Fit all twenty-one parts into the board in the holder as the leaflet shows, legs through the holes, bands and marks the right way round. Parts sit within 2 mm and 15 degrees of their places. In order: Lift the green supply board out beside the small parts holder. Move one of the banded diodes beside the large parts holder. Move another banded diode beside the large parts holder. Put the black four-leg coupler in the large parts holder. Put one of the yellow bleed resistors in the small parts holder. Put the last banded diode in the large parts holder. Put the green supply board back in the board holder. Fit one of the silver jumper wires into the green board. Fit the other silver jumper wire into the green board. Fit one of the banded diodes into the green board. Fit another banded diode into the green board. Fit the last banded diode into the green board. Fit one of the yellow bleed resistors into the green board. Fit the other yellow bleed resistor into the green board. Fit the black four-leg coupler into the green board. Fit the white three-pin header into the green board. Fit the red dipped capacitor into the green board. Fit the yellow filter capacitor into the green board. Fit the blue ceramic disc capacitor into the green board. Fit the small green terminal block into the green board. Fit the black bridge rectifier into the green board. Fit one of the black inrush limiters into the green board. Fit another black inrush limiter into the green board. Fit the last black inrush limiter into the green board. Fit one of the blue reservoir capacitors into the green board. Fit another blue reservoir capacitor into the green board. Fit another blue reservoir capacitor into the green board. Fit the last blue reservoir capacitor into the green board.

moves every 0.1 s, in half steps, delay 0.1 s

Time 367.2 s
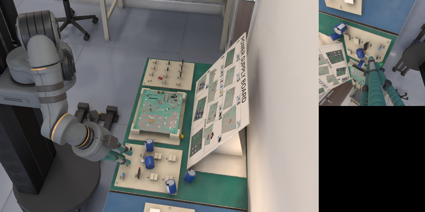C547 R474730408550582528445555437018e427623422

R496496499522508473500
R496498499522508473500
R496498501522508473500
R496498501523506475500
R496498499525506474500
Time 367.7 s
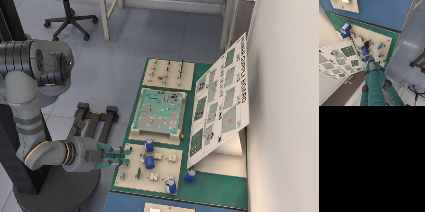C547 R473729408571559539458580456018e417633405

R496502499525506474500
R496504499523506475500
R496506501521504477500
R496508501521504479500
R498508500520502481500
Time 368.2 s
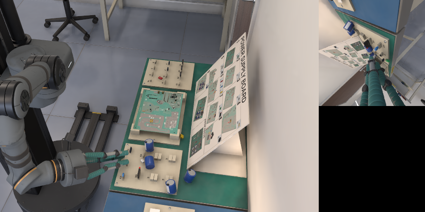C547 R471730408584531545477595478018e409650390

R498510500516502484500
R498512500514502486500
R498512500513502488500
R500514500509500491500
R500516500507500493500
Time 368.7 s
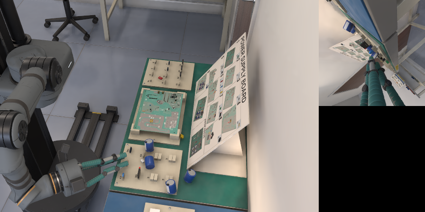C547 R471732408588510547492600495018e406666382

R500516500
R500514500
R500510500
hold
hold
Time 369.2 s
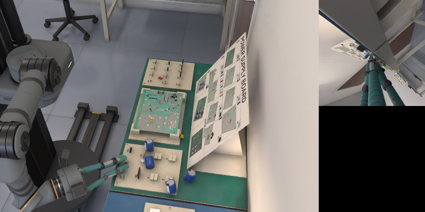C547 R471736408588505547495600498018e405673380

hold
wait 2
R502500502
R502502502
R502504500
R500506500
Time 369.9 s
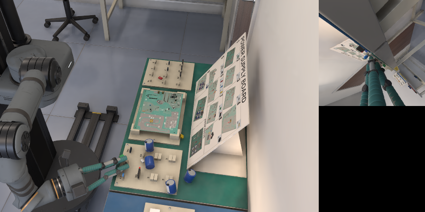C547 R471736408588506547495600498018e405673381

hold
hold
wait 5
R500500500500502500500
R500500498500502498500
R500500500500502498500
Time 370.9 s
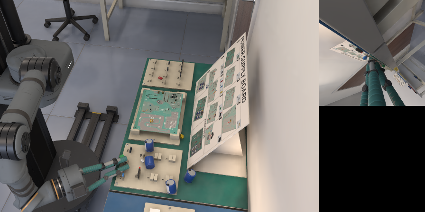C547 R471737408588506547495600498018e405674380

R500500500
hold
R500500500500500500492
hold
hold
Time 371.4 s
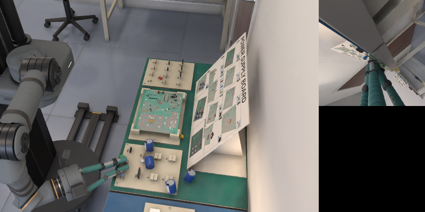C547 R471737408589505546496600498016e405674380

hold
hold
hold
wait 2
R500500500500500500507
hold
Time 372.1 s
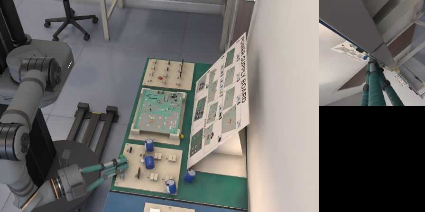C547 R471737408589505546496600498011e405674380

hold
hold
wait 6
R502498500
hold
hold
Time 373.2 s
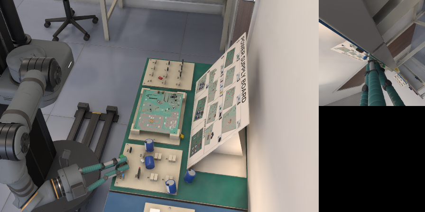C547 R471737408589505546496600498018e405674380

R500500500500500500492
hold
hold
hold
hold
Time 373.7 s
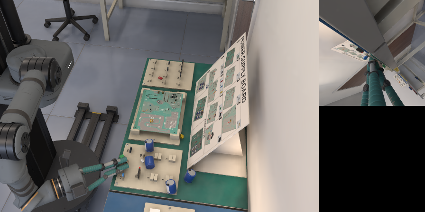C547 R471737408589505546496600498011e405674380

hold
hold
hold
R500500502500500500506
hold
R500500500
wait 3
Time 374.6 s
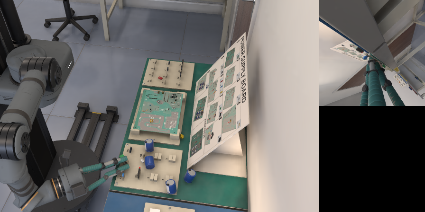C547 R471737408589505546496600498018e405674381

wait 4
R500500500500500502500
R500500500498500502500
R500500500498500502500
hold
hold
R500500500500500500492
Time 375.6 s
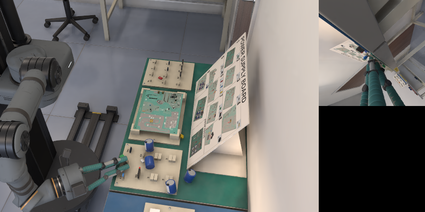C547 R471737408589507546494600497018e405673381

hold
hold
hold
hold
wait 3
R500500500500500500507
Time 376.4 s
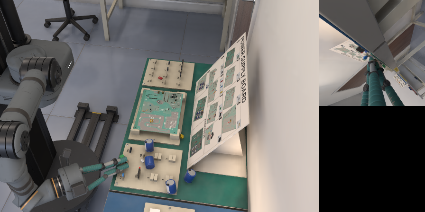C547 R471737408589507546494600497011e405673381

hold
hold
hold
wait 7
R498500498
hold
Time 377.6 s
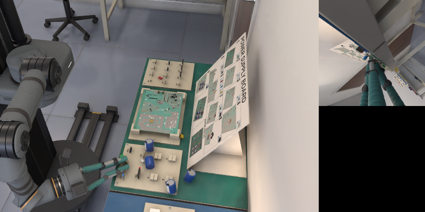C547 R471737408589507546494600497018e405673381

hold
R500502500500500500492
hold
R500500500
hold
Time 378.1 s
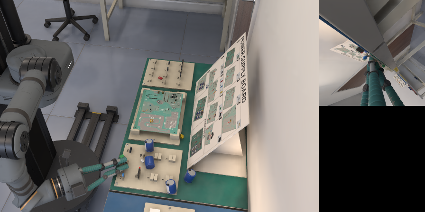C547 R471737408589507546494600497012e405673381

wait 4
R500498500
hold
R500496500
R500494500
R500492500
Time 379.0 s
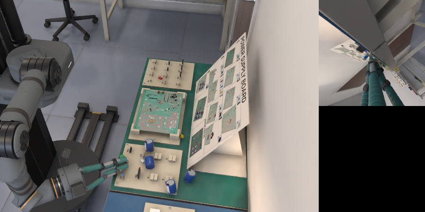C547 R471736408589507546494600497011e405673381

R500490502
R500488502498500502500
R500488500499500504500
R500488500495500509500
R502492500492500515500
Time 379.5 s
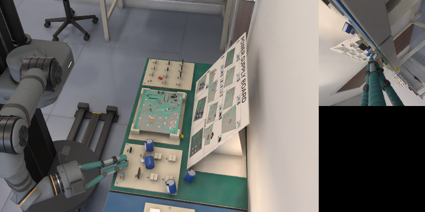C547 R471734408588509546492600496011e405668382

R502494502491500519500
R504496501489500524500
R504498501486500528500
R505498503484500530500
R506500503484500530500
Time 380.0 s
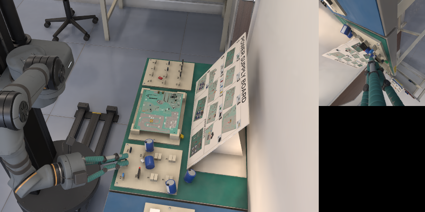C547 R472732408585531543473595486011e409651389

R506502503484500530500
R506502503484500532500
R505502503484498532500
R506504503484498530500
R506504503486500530500
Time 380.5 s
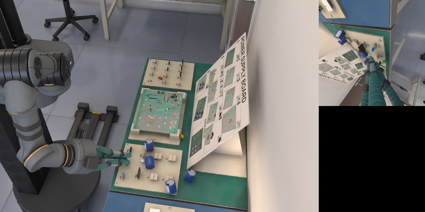C547 R473732409571561536446579471011e418633406

R504504501484500532500
R505502503484500532500
R505502503484500532500
R504504501484500530500
R504504501484500530500
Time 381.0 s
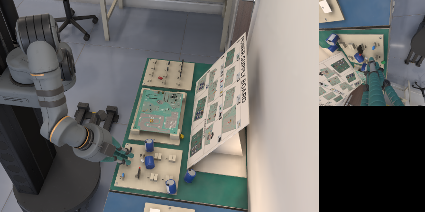C547 R474733410549584525426555460011e429623423

R505502503484500532500
R504500501484502532500
R504502501484502530500
R502502502486500528500
R502500500487500526500
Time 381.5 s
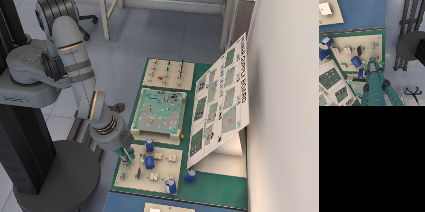C547 R475734410522597510415524454011e438619437

R500500500489502524500
R500502502489502522500
R500502502491500519500
R500500500492500517500
R500502498494502513500
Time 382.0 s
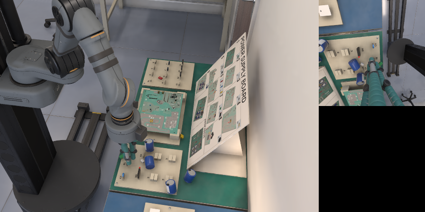C547 R476734410501600499412500453011e446620444

R500506498495500509500
R498512500
R500514500
R500508500
R500502500
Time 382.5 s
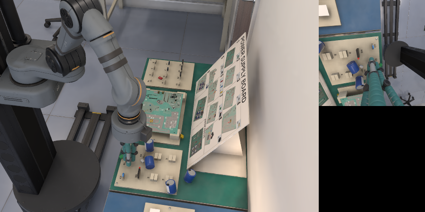C547 R476736410494600496412493453011e450622445

hold
hold
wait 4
R500500500500502500500
hold
hold
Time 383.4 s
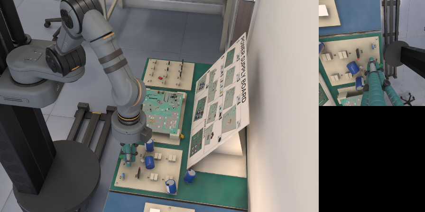C547 R476737410494600495412493454011e450622444

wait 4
R500502500498500500500
R500504498498498498500
R500502500
R500500500500500500500
hold
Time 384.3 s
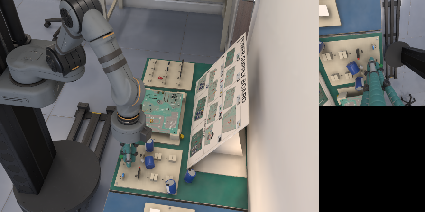C547 R476737410495600494412493453011e450622445

hold
hold
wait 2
R500500500500500500505
hold
hold
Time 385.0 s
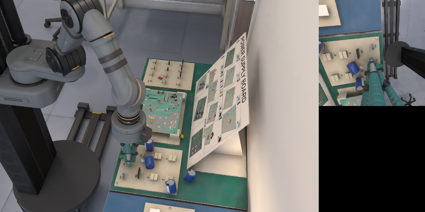C547 R476737410495600495412493453012e450622445

hold
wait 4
R500498500
R500494500
R500492500
R500490500
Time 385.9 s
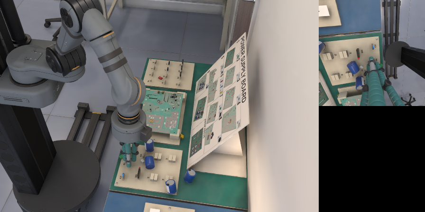C547 R476736410495600494412493453016e450622445

R500488500502500500500
R500488500503500495500
R500490500505500489500
R500494500508502485500
R500498500511500480500
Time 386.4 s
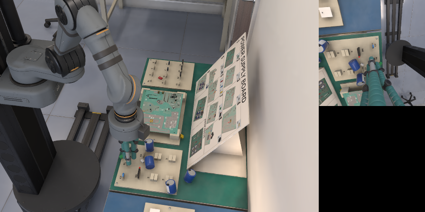C547 R476733410500600497412499453016e447620445

R500498500513500474500
R498498500514500470500
R496498501516500470500
R498496498516500468500
R498498498518500467500
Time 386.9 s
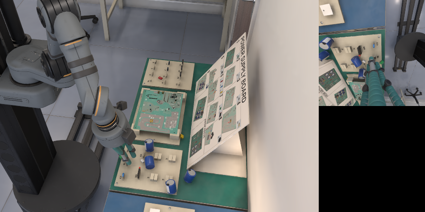C547 R476733410525596511415527455016e438618438

R495498497518500467500
R495498497516500468500
R496498499516500468500
R496496499516500468500
R495496497516498468500
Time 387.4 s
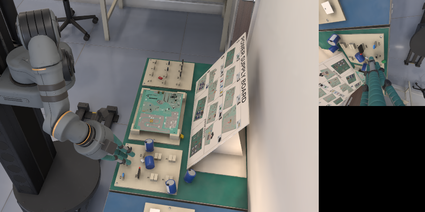C547 R475732410552582525427558463016e428621424

R495496497516498468500
R496498499516500468500
R494498499516500468500
R494498497516500468500
R495498497516500470500
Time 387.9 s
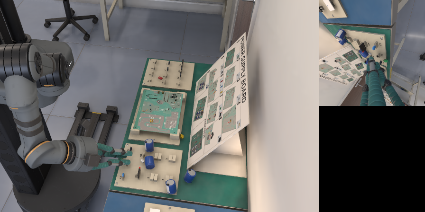C547 R473731409574557536449582474016e418632405

R495500497516500470500
R494502499514500470500
R494502499514500472500
R496504499513500474500
R496506499511500476500
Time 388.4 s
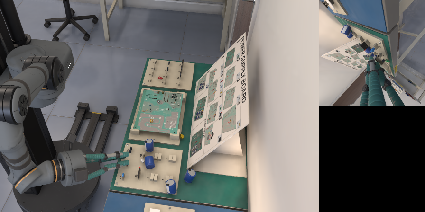C547 R472731408586529543474596487016e409650389

R498506498511500480500
R498508500510500483500
R498510500506500485500
R500512500505500489500
R500512500505500491500
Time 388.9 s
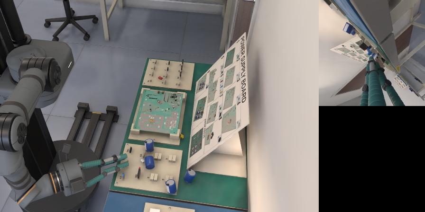C547 R471733408589509545492600496016e405667382

R500514500
R500514500
hold
R500502500
hold
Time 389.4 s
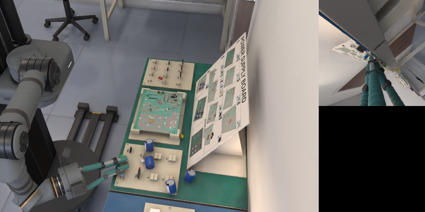C547 R471736408589506545495600498016e405673380

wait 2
R500502500
R500506498
R500506498
R500506500
hold
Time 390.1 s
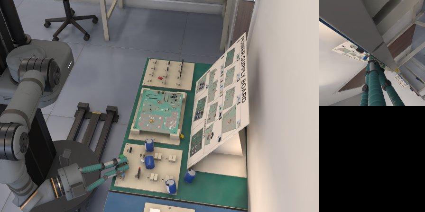C547 R471737408589506545494600498016e405674380

hold
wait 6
R500500500500498498500
R500500500502498498500
hold
hold
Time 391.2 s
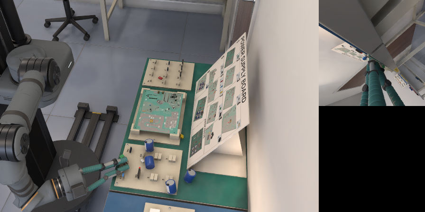C547 R471738408589505545495600498016e405675380

R500500500500500500494
hold
hold
hold
hold
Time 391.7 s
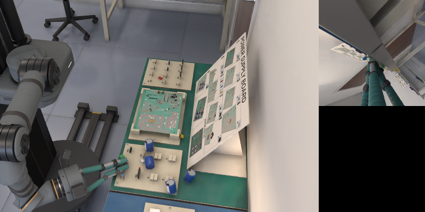C547 R471738408589505545495600499011e405675380

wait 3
R500498500
R500496500
R500496500
R500494500
R500494500
R500492500
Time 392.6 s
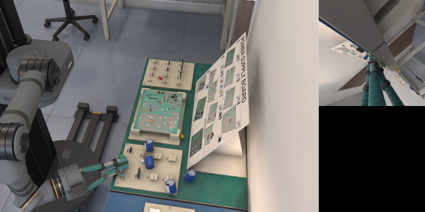C547 R471736408589505545495600499011e405674380

R500484500
R502474502500500502500
R505466505499500508500
R508460511498500516500
R515466520497500523500
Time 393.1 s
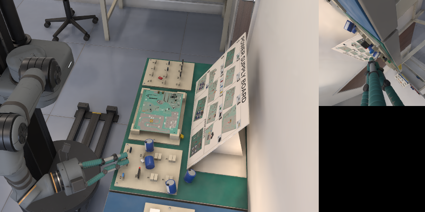C547 R472730408589509545491600498011e405666382

R522476529498502527500
R529488538498504531500
R535498546497504535500
R539502549497504535500
R541504551497504535500
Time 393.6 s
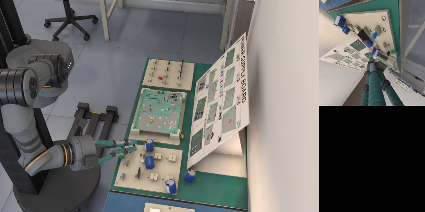C547 R479726418583536542462592495011e415642396

R542504553497506535500
R542504557495506535500
R542504559494508533500
R544502557494508533500e558456625
R544502557494508533500e555464634
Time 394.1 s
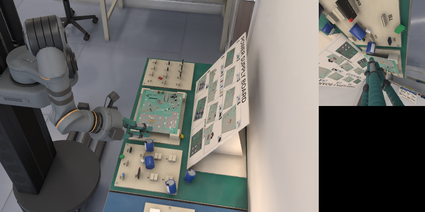C547 R490727434569564534434575495011e431625422

R544504559495510535500
R544504559493512535500
R542502557492512533500
R542502557492512531500
R542502553492512531500
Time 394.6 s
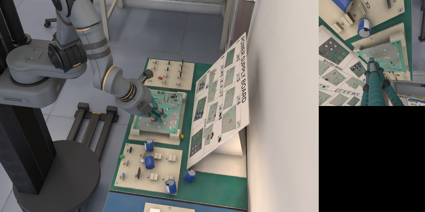C547 R502728450547585523413549497011e443617455

R540502553492512531500
R539500551492514529500e537508566
R539500549490516530500
R535502548488516530500
R532502542488514528500
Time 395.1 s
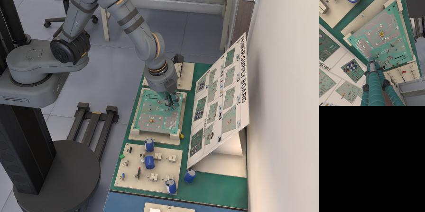C547 R513728465523597510403522504011e453618474

R527502535487512526500
R522502529489512524500
R517502524491510519500
R512500516492508517500
R508500511492508515500
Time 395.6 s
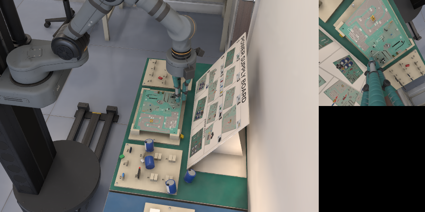C547 R519728474500600498401501513011e467625484

R505508505493506509500
R500516502497502505500
R498518500
R500516500500500500500
R500510500
